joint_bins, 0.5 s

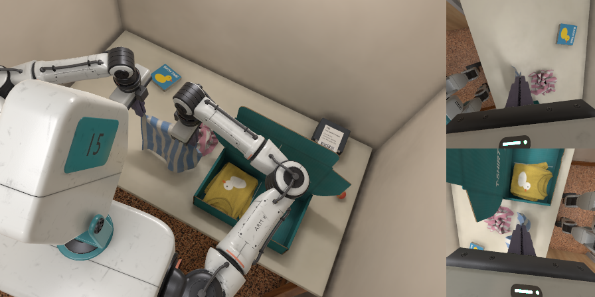R joints 93 23 -81 97 87 -99 -6, 470 -67 245, 13 -2 -99, -98 17 -13, 3. L joints 92 31 -80 95 87 -96 -37, 505 123 246, 14 -2 -99, 98 -17 14, 3. Torso joints 404. Base. Camera -27 -229 1179, 47 6 -88, 32 -94 11

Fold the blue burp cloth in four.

108 130 120 145 121 138 143 9 113 143 116 149 125 139 133 7 128 128 128 128
